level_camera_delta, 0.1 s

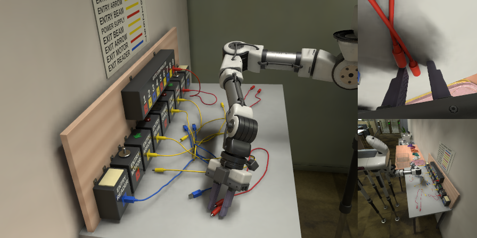R 56 626 659, -35 86 -37, 72 0 -69, 30. Base. Camera 643, -4 47 88, 100 8 0

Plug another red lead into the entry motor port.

R500500500500500500470 B500500500
